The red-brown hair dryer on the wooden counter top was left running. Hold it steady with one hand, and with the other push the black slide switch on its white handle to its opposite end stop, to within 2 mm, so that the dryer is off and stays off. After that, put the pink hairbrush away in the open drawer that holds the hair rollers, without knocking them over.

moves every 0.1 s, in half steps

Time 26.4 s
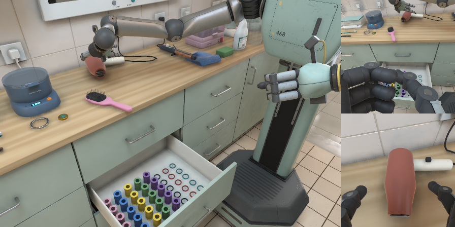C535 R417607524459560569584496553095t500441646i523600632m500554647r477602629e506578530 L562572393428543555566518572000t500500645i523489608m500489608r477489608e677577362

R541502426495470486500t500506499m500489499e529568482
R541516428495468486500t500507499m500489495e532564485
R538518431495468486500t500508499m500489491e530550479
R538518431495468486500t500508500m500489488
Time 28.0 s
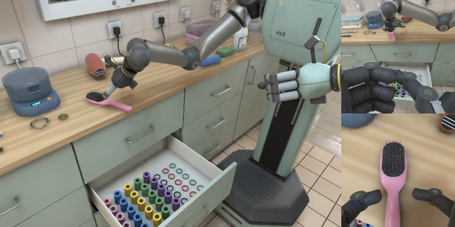C535 R443622468445576534540488591042t500468630i523599632m500527630r477599633e524602508 L562572392428543555566518572000t500500645i523489608m500489608r477489608e677577362

Rt500502499m500502500r500504496
R502504500m500504501r500504496
R502510500
R502520500
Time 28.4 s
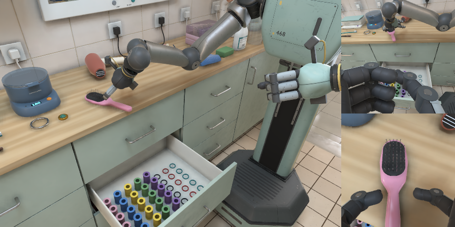C535 R443623468445577534540488591042t500469629i523599633m500529631r477598633e524602508 L562572392428543555566518572000t500500645i523489608m500489608r477489608e677577362

R502530500500498500500
R502536499r500504496
R502538499
R502538499
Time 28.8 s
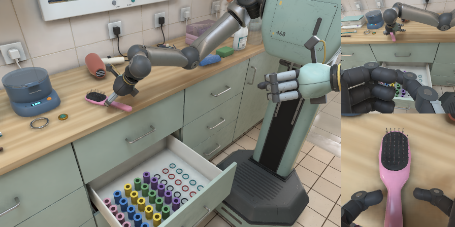C535 R443631467445577534539488591042t500469629i523599633m500529631r477598633e523603511 L562572392428543555566518572000t500500645i523489608m500489608r477489608e677577362

R503536497498498500500
R502532499r500504496
R502524500500498500500
R502514499
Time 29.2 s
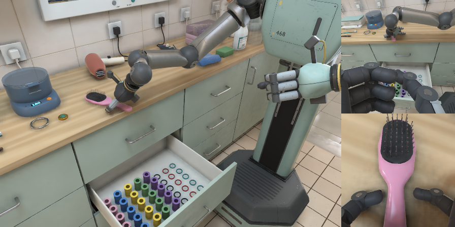C535 R444636467445577533538488592042t500470629i523599633m500529631r477598633e522602513 L562572393428543555566518572000t500500645i523489608m500489608r477489608e677577362

R502506500r500504497
Rr500504496
Rt500499501r500504496
Rr500504496
Rt500502501m500497500
Rt500505501m500495500
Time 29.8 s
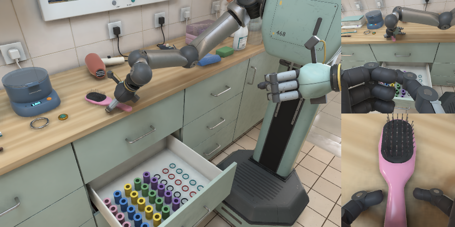C535 R444636467445577533538488592040t500470629i523599633m500528631r477599632e522602514 L562572392428543555566518572000t500500645i523489608m500489608r477489608e677577362

Rm500495500
Rm500495500
Rt500503500m500495500r500503497
Rm500495500
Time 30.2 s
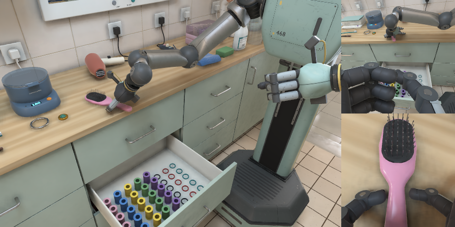C535 R444637467445577533538488592030t500474629i523599633m500522631r477599632e522602513 L562572392428543555566518572000t500500645i523489608m500489608r477489608e677577362

Rt500503500m500495500
Rt500503500m500495500
Rt500504500m500495500
Rt500504500m500495500
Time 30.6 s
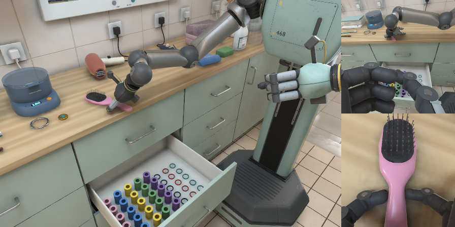C535 R444637467445577533538488592022t500477629i523599633m500517631r477599632e522602513 L562572392428543555566518572000t500500645i523489608m500489608r477489608e677577362

Rt500504500m500498500
Rt500502499i500503497m500494497r500503498
Rt500507496i500501500m500486491r500500499
Rt500512493i500497502m500478485r500497503
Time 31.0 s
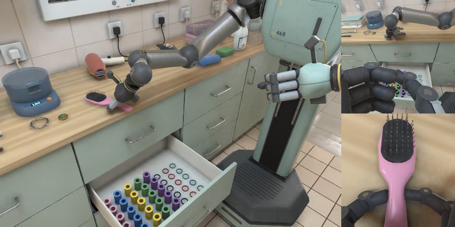C535 R444637467445577533538488592019t500478628i523598633m500515630r477600631e522602513 L562572392428543555566518572000t500500645i523489608m500489608r477489608e677577362

R502498500i500495504r500494505
R504482499t500514494i500494505m500478487r500494505
R508458494i500493505r500494505
R512436484497496503500t500511496i500494504m500481490r500494505
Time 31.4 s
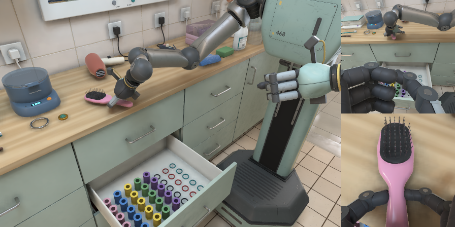C535 R444633466445577533538488592018t500479628i523593637m500515630r477595636e523603511 L562572393428543555566518572000t500500645i523489608m500489608r477489608e677577362

R513432472496492509500t500507497i500495503m500486493r500493505
R511452457494484517500t500508496i500495503m500484491r500495503
R512474443490476522500t500510495i500495503m500482489r500497502
R524492430492476523500t500512494i500495503m500480487r500498501
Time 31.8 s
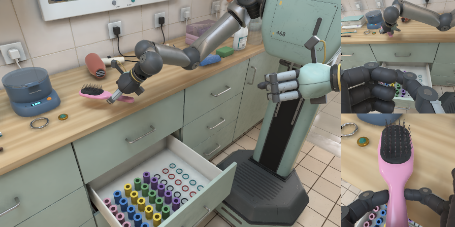C535 R447621455432570520526497597018t500479628i523586642m500515631r477588640e523603510 L562572392428543555566518572000t500500645i523489608m500489608r477489608e677577362

R539500419495478519500t500513494m500478486r500497502
R554506415496480516500
R566512417499482514500r500497502
R574520428499486512500r500499500
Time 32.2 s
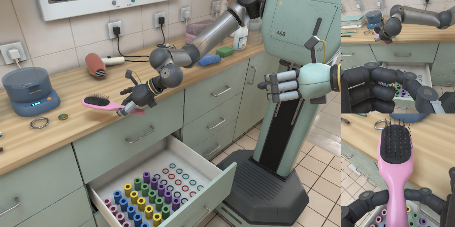C535 R456622438423563510514501599018t500479628i523583643m500515630r477586642e521600509 L562572392428543555566518572000t500500645i523489608m500489608r477489608e677577362

R578530435500488510500
R575544446500490506500
R572560460501494502500r500497501
R566576475502498499500r500496502
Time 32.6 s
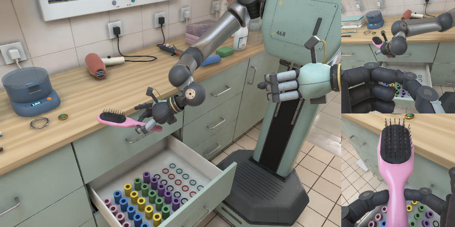C535 R474634425419558505507500600018t500479628i523583643m500515630r477584642e524601504 L562572392428543555566518572000t500500645i523489608m500489608r477489608e677577362

R561586488503502497500t500511495i500499500m500481488r500495503
R553588501503504497500t500510496m500482489r500495502
R551594509505504495500t500508497i500498501m500485491
R548594514505506495500t500507497i500497501m500486492
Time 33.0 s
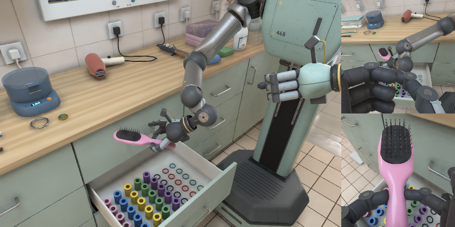C535 R484651425420560509509497600018t500479628i523582644m500515631r477578645e529604501 L562572392428543555566518572000t500500645i523489608m500489608r477489608e677577362

R545592517503506495500t500509496m500484490r500499500
R544592521503506495500t500510495m500482489
R543594525505506495500t500512494i500498501m500480487e517516498
R541594527505506495500t500513493m500478485
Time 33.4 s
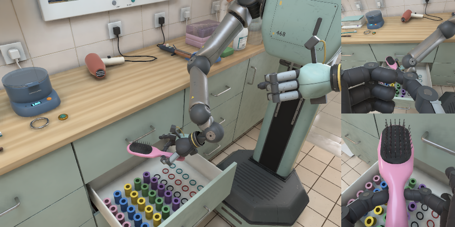C535 R495673430423562516515493599018t500479628i523579645m500515630r477577645e533608500 L562572392428543555566518572000t500500645i523489608m500489608r477489608e677577362

R539594532503506495500
R537590534503506495500t500513494
R538592538504508493500
R533590541504508493500
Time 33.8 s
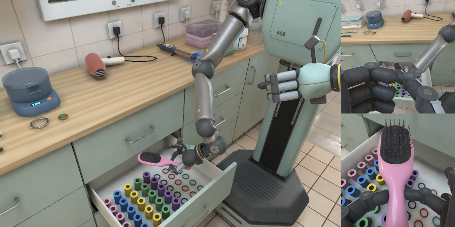C535 R503693438427565522520489597017t500479628i523578645m500515630r477577645e538611498 L562572392428543555566518572000t500500645i523489608m500489608r477489608e677577362

R530590547506506493500
R524588551504506493500
R519584556503508495500
R511580564505508495500
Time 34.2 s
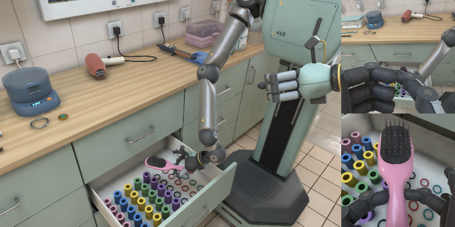C535 R508712450431567529525484596017t500479628i523578645m500515630r477577645e543615497 L562572392428543555566518572000t500500645i523489608m500489608r477489608e677577362

R503574571505508495500
R490564580505510497500
R482554582504512499500
R476546581506512500500e504514524
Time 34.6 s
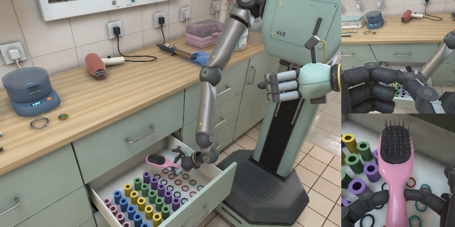C535 R506724465434566536531481593017t500479628i523578645m500515630r477577645e547618499 L562572392428543555566518572000t500500645i523489608m500489608r477489608e677577362

R477538575506510500500e502512523
R481526559504508501500t500511496i500499500m500481488e502508515
R488518540t500510496m500482489e502502507
R496510517500502500500t500511495m500480487e501502502
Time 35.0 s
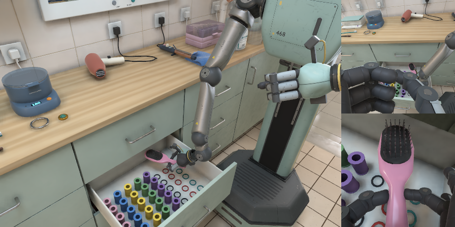C535 R502730478436565542536478590018t500479628i523576646m500515631r477577645e547620503 L562572392428543555566518572000t500500645i523489608m500489608r477489608e677577362

R499502506t500513494i500501500m500478485
hold
hold
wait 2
R498502500
